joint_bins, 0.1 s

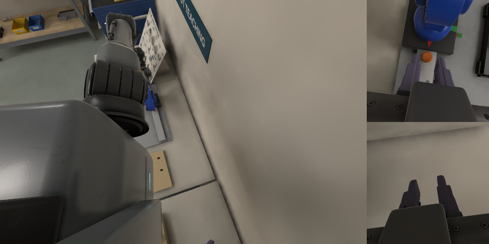R joints -18 62 -69 115 49 3 -150, 265 -213 901, 83 42 -37, -45 89 0, 30. L joints -30 76 -73 48 36 61 31, -22 649 830, 12 -56 -82, -98 -22 0, 25. Torso joints 546. Base. Head 85 68. Camera 165 56 1653, 3 37 -93, 100 -9 0

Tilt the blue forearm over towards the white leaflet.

128 128 128 128 128 128 128 83 119 134 132 134 137 126 134 69 128 128 128 128 128 128
